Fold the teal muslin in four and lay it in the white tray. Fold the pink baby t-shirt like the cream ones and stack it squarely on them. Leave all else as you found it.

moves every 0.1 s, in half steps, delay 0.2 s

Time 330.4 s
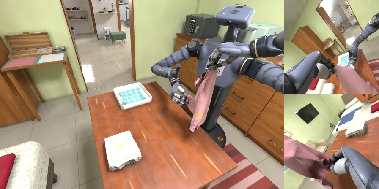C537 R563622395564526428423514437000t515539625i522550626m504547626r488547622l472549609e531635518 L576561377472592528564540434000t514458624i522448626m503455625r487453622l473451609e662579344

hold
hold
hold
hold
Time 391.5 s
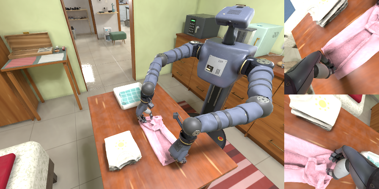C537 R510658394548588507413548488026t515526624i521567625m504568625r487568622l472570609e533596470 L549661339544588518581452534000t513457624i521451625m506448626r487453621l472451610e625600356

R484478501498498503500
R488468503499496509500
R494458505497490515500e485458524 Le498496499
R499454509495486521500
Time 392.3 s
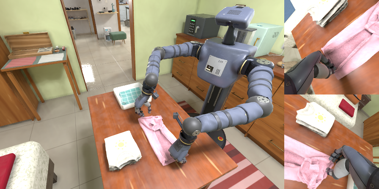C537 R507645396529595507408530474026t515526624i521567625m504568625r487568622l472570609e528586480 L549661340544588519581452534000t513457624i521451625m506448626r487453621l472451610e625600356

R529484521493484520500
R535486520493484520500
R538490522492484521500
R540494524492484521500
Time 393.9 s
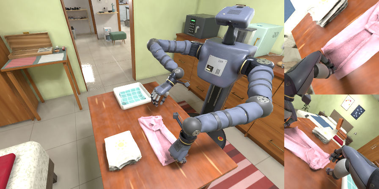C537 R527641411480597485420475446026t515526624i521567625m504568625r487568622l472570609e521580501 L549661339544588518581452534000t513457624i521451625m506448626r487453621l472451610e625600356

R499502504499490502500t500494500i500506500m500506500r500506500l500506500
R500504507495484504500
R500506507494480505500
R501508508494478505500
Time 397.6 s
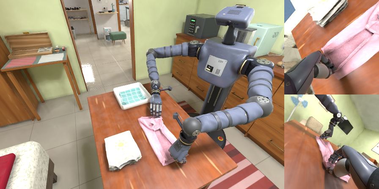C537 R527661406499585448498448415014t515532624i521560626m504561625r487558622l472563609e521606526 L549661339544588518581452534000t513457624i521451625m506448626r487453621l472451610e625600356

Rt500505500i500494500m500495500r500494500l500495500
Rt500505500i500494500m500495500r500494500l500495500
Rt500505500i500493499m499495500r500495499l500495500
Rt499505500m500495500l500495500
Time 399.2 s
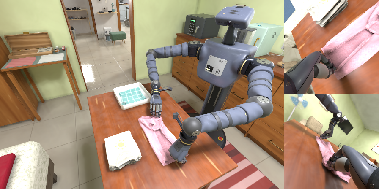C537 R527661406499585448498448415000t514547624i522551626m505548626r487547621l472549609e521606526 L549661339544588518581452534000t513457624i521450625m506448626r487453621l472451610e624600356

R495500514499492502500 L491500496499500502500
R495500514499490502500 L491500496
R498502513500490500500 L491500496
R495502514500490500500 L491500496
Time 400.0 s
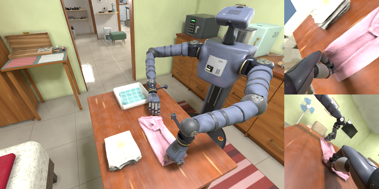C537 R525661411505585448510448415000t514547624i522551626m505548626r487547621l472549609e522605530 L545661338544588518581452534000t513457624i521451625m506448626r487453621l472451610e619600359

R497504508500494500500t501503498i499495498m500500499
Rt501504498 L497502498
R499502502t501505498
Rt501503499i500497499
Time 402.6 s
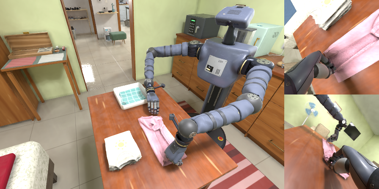C537 R524662413508585448514448416000t514544624i522552626m504550625r487551621l472553609e522605531 L544661337544588518581453534000t513457624i521451625m506448626r487453621l472451610e617600361

R499490502504496501500t500492501i500508501m500509501r500510502l498509501
R498478506509494501500t500477502i502520502m500524503r500521501l499521501
R498468506514492501500t500471501i500523501m500526501r500525500l500521501
R500462503520492502500i499521499m500516499r501516499l502518499
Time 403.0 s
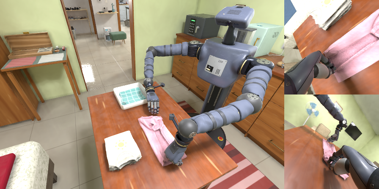C537 R524659414509587451517450415010t514535624i523560627m504560626r487561623l471562610e521600530 L544661337544588518581453534000t513457624i521451625m506448626r487453621l472451610e617600361

R502464494524492505500i498511498m500509498r501510499l501510499
R505468486525492506500l501506499
R508472479527494507500t500499500m500503500e511402434
R510476473527494507500e518408427
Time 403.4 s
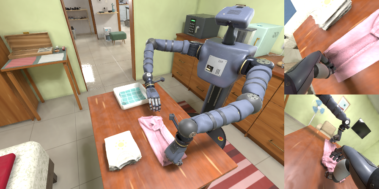C537 R525652414509594466523465409050t514514624i522580626m504578625r488579622l472581610e520580521 L544661337544588518581453534000t513457624i521451625m506448626r487453621l472451610e617600361

R512480469527494507500t501501500i499499500
R515484466527492507500
R514488463526494509500
R516494460526494509500e538452416
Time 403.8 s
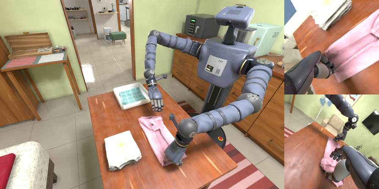C537 R527647408505599486529485405050t515514624i521579626m504579625r488580622l473582609e525564504 L544661337544588518581453534000t513457624i521451625m506448626r487453621l472451610e617600361

R517500456526496509500e539468415
R521506451526498509500e540480413
R521510446527500510500e543492413
R521514446527500510500e543504413
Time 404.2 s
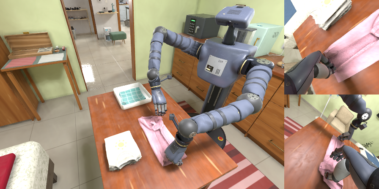C537 R530646400499600505532505405050t515514624i521579626m504579625r488580622l473582609e533557485 L544661337544588518581453534000t513457624i521451625m506448626r487453621l472451610e617600361

R521518451526500509500e543514420
R518522458523500506500e533524433
R513538472514500505500e514536456
R507548483505500504500e501536478
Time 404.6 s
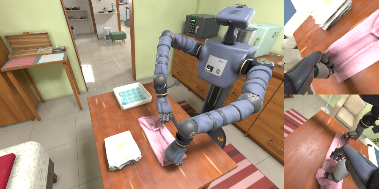C537 R534650390493597524531525408050t515514624i521579626m504579625r488580622l473582609e541561468 L544661337544588518581453534000t513457624i521451625m506448626r487453621l472451610e617600361

R501548496502500501500e489538495
R496538505e484526508
R495528514e483514517
R495518514e488504513
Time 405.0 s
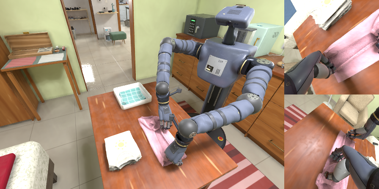C537 R535659389492596527531528409050t515514624i521579626m504579625r488580622l473582609e540570466 L544661337544588518581453534000t513457624i521451625m506448626r487453621l472451610e617600361

R497508508e494498508
hold
hold
R499502504
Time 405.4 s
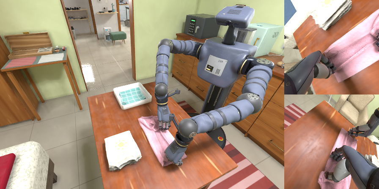C537 R534661390491596527531528409050t515514624i521579626m504579625r488580622l473582609e538571467 L544661337544588518581453534000t513457624i521451625m506448626r487453621l472451610e617600361

R497502510e491496516
R494502515e486498522
R493504520e485496524
R491502523e486492527
R491502526e485492528
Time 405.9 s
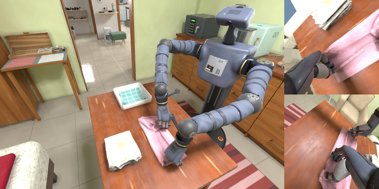C537 R533661393491596527531528409050t515514624i521579626m504579625r488580622l473582609e536571471 L544661337544588518581453534000t513457624i521451625m506448626r487453621l472451610e617600361

R490502527e485494528
R489502526e485494531
R490504525e486496529
R490504525500502500500e486496529
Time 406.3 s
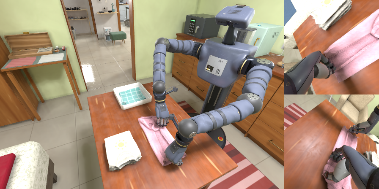C537 R531661398491596527531528409050t515514624i521579626m504580625r488580622l473582609e532571476 L544661337544588518581453534000t513457624i521451625m506448626r487453621l472451610e617600361

R491504526e487496532
R490502527e487496532
R489502526r499500500
R490502527500500500500
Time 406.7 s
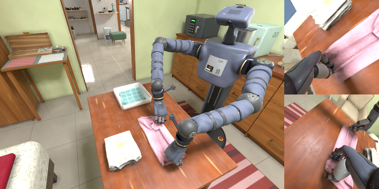C537 R529661403492596526530528409050t515514624i521579626m504580625r488580622l473582609e529572482 L544661337544588518581453534000t513457624i521451625m506448626r487453621l472451610e617600361

R490504527
R490504527m500497500r500499500
R487504528
R486504529m500494499
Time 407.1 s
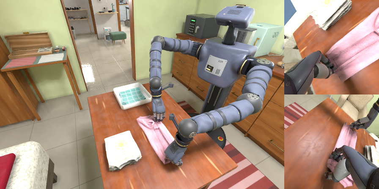C537 R527661409491596526530527409052t515514624i521579626m504583626r487581622l473582609e527571487 L544661337544588518581453534000t513457624i521451625m506448626r487453621l472451610e617600361

R486504529m500494499
R489504529m500495499
R490504527
R489504526
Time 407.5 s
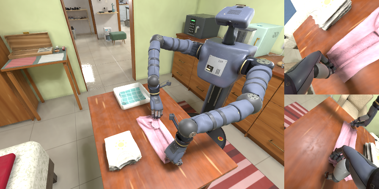C537 R524661415491596526530527409050t515514624i521579626m504579625r487580622l473582609e525570492 L544661337544588518581453534000t513457624i521451625m506448626r487453621l472451610e617600361

R490502525m500500501
R491502523m500502501
R491500523
R491496523m500502500
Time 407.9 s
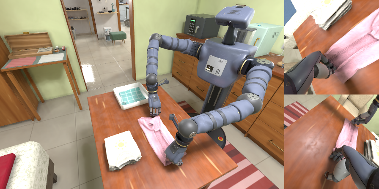C537 R522661420491596526530527409049t515514624i521579626m504577625r487580622l473582609e524570497 L544661337544588518581453534000t513457624i521451625m506448626r487453621l472451610e617600361

R492490521
R494484518
R495480514494500498500
R494478508488500496500
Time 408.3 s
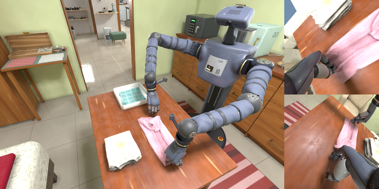C537 R520660425491596526530527409050t515514624i521579626m504579625r487580622l473582609e524568502 L544661337544588518581453534000t513457624i521451625m506448626r487453621l472451610e617600361

R494476505484500496500
R498476503485500494500
R498478503486500495500
R499480502488500496500
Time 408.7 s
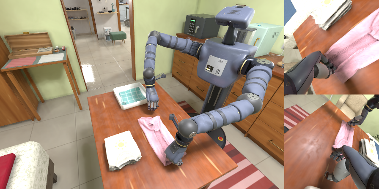C537 R519654426494598517531518407050t515514624i521579626m504579625r487580622l473582609e523568510 L544661337544588518581453534000t513457624i521451625m506448626r487453621l472451610e617600361

R499484502492500497500
R500490500494500498500
R500496500
hold
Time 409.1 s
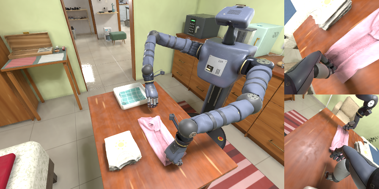C537 R519650426497599510531511406050t515514624i521579626m504579625r487580622l473582609e522569515 L544661337544588518581453534000t513457624i521451625m506448626r487453621l472451610e617600361

hold
hold
Lt506468483i498518491m499510494r500499500l500499500
Lt504486493i499505497m499500497r500491501l498493500
L500502500501500498500t503508499i500489500m499489500r499485501l499484500
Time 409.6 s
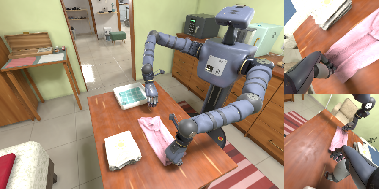C537 R519650426497600509531509405050t515514624i521579626m504579625r487580622l473582609e522569515 L544661337544588518581453534000t513457624i521450625m505448626r487453621l472451610e617600361

Lt503516500i500484500m500489499r500484500l500482500
Lt503519501i500484500m500488500r501490499l501488500
Lt501512501i500490500m500493500r501494500l501494499
Lt500504500i500497500m500497500
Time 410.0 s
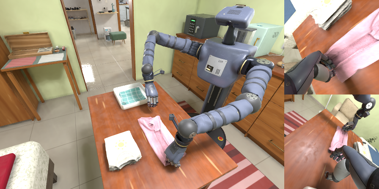C537 R519650426497600509531510405050t515514624i521579626m504579625r487580622l473582609e522569515 L544661337545588519581452534019t515470624i521436625m504436625r487436622l472433610e617600362

Lt500499500i500501500r500498500
L498502499m500501500
L494494495
L491482491499502502500
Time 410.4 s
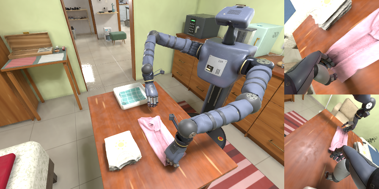C537 R519650426497600509531510405050t515514624i521579626m504579625r487580622l473582609e522569515 L544661337545588519581452533025t515473624i521433625m504433625r488433622l472431609e616600362

L494470491497504508500
L499462494495508514500
L506460495493512517500
L508462499494516518500
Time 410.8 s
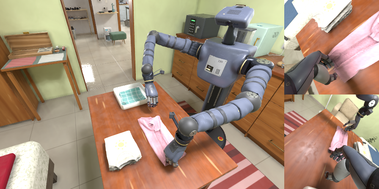C537 R519650426497600509531509405050t515514624i521579626m504579625r487580622l473582609e522569515 L542655335541590515584457532024t515473624i521434625m504434625r488433621l472431609e619598360

L509470501497520518500
L509476504499522514500
L513482507500524510500
L516482509501526508500
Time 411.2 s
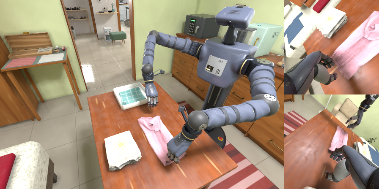C537 R519650426497600509531510405050t515514624i521579626m504579625r487580622l473582609e522569515 L544648335531595507593468521024t515473624i521434625m504434625r488433621l472431609e629596353

L519484511501526508500
L523486512501526508500e537490482
L528486513503526510500
L529486514502526511500
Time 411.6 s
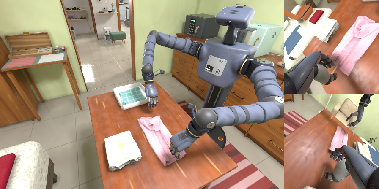C537 R519650426497600509531510405050t515514624i521579626m504579625r487580622l473582609e522569515 L547644337525597502597475502024t515473624i521434625m504434625r488433621l472431609e636596349

L530490517500526510500
L532492518501526508500
L532494518501526508500
L532494518501526508500
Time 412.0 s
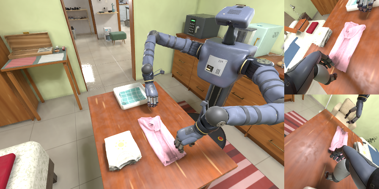C537 R519650426497600509531510405050t515514624i521579626m504579625r487580622l473582609e522569515 L553641340518598498597482483024t515473624i521434625m504434625r488433621l472431609e646596346

L532494518501526508500
L532496518503526510500
L532498518503526507500
L529500518502528504500
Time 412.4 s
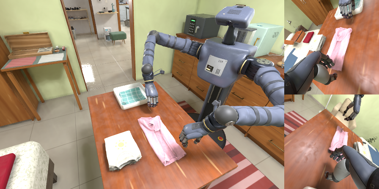C537 R519650426497600509531510405050t515514624i521579626m504579625r487580622l473582609e522569515 L560640344510599496593489464024t515473624i521434625m504434625r488433621l472431609e654598344

L528500520503528502500
L528500520503528502500
L530498519503528502500
L531500522503526502500
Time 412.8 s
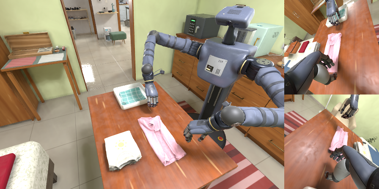C537 R519650426497600509531510405050t515514624i521579626m504579625r487580622l473582609e522569515 L566639348506600496584492446024t515473624i521434625m504434625r488433621l472431609e659600344

L531500525503526502500e517494497
L531500525504528501500
L531500525503528502500
L533502526503528502500
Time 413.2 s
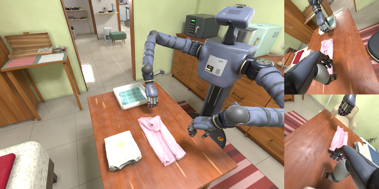C537 R519650426497600509531510405050t515514624i521579626m504579625r487580622l473582609e522569515 L572639353504600497571495430024t515473624i521434625m504434625r488433621l472431609e663600343

L535502527503528502500
L535502527503528500500
L533502529503526500500
L533500529503526502500
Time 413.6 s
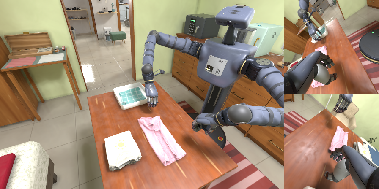C537 R519650426497600509531510405050t515514624i521579626m504579625r487580622l473582609e522569515 L579639359502600498555497417024t515473624i521434625m504434625r488433621l472431609e667601343

L532500528503524502500
L526502521502520501500
L520502517502514501500
L513502512503510500500
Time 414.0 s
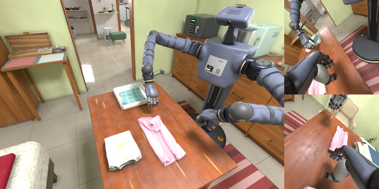C537 R519650426497600509531510405050t515514624i521579626m504579625r487580622l473582609e522569515 L586638365500600499540499408024t515473624i521434625m504434625r488433621l472431609e670602343

hold
L500502503500502500500
hold
L500502500
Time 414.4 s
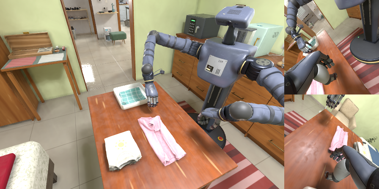C537 R519650426497600509531510405050t515514624i521579626m504579625r487580622l473582609e522569515 L587639367500600500536500407024t515473624i521434625m504434625r488433621l472431609e670602343

hold
R502500497
R508496489497498498500
R515492479491496496500
R521486468486496495500e502494494
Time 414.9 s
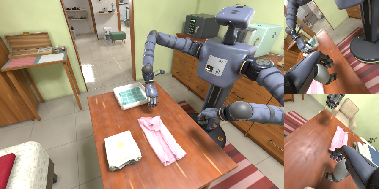C537 R520649425497600508532509406050t515514624i521579626m504579625r487580622l473582609e522569515 L587638367500600500535500406024t515473624i521434625m504434625r488433621l472431609e670602343

R529478457481496492500e502492487
R536470447477494491500e502494487
R540462438473494490500e502496484
R543454430470496491500e501498481
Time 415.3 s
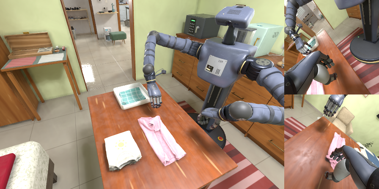C537 R526644416503600495535495407050t515514624i521579626m504579625r487580622l473582609e522569513 L587639367500600500535500406024t515473624i521434625m504434625r488433621l472431609e670602343

R545448424467498488500e502496480
R546442422465500487500e502498477
R543436420464502489500e503498475
R541432419464506489500e503502472
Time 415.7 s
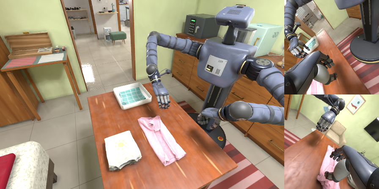C537 R536633399511595472535470411050t515514624i521579626m504579625r487580622l473582609e522569508 L587638367500600500535500406024t515473624i521434625m504434625r488433621l472431609e670602343

R536432420464510489500e504502471
R529432425465514490500e504504471
R520438428470520491500e504506471 Le498490499
R511444434476524492500e504508471
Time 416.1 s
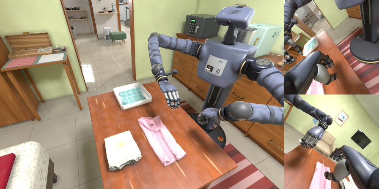C537 R544617381516584448526446420050t515514624i521579626m504579625r487580622l473582609e523570501 L587639367500600500535500406024t515473624i521434625m504434625r488433621l472431609e670602343

R502456440482528497500e503514468
R493472448490530500500e503520468
R489492460500530503500e504520471
R488508472510528503500e504524471
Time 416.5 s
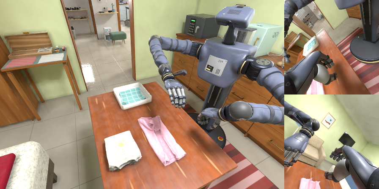C537 R544607368507576436509435424050t515514624i521579626m504579625r487580622l473582609e524574494 L587638367500600500535500406024t515473624i521434625m504434625r488433621l472431609e670601343

R492524487522524504500e502530477
R497538500531516505500e503532475
R506548512535506506500e504530478
R515550521538498505500e504528481
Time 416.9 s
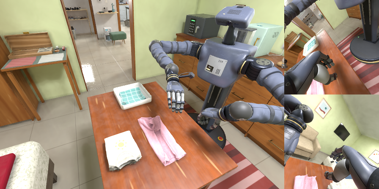C537 R542611365494585447497447415050t515514624i521579626m504579625r487580622l473582609e525581488 L587638367500600500535500406024t515473624i521434625m504434625r488433621l472431609e670601343

R522548531539490504500e503528485
R526546536538484502500e503530490
R528540540536478501500e503528492
R528534540532474501500e503526492
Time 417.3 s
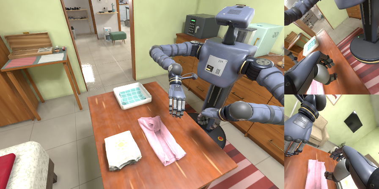C537 R546622372494596473504473404050t515514624i521579626m504579625r487580622l473582609e525589485 L587638366500600500535500406024t515473624i521434625m504434625r488433621l472431609e670601343

R528528537526474499500e503522492
R524522535521474498500e503516492
R521518532520476497500e502514497
R516512526515480496500e502510497
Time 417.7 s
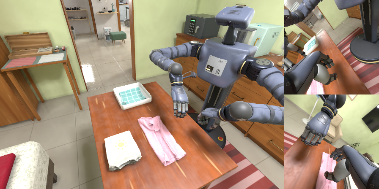C537 R552628380497600491522492403050t515514624i521579626m504579625r487580622l473582609e526595484 L587639367500600500535500406024t515473624i521434625m504434625r488433621l472431609e670601343

R513510519510484497500e502512497
R511506513507488497500
R507504507
hold
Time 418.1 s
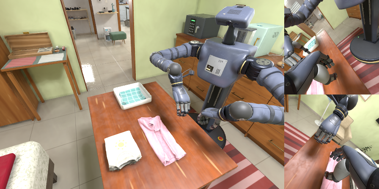C537 R555630385500600499534500406050t515514624i521579626m504579625r487580622l473582609e526598483 L587639367500600500535500406024t515473624i521434625m504434625r488433621l472431609e670601343

hold
hold
B505500500
B517500501
B532500506
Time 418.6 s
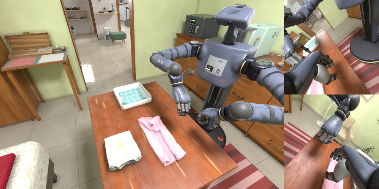C537 R555630386500600500535500406050t515514624i521579626m504579625r487580622l473582609e526598483 L587638367500600500535500406024t515473624i521434625m504434625r488433621l472431609e669601343

B545501513
B554502515
B559502514
R500502500500498500500 B559502512
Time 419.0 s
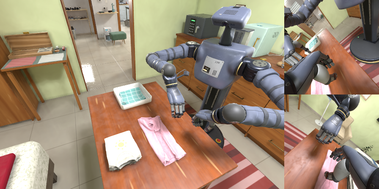C537 R543630378500600500534500406050t515514624i521579626m504579625r487580622l473582609e511598473 L575638358499600500535500406024t515473624i521434625m504434625r488433621l472431609e656601333

B556502510
B548502509
B536502506
B522502503
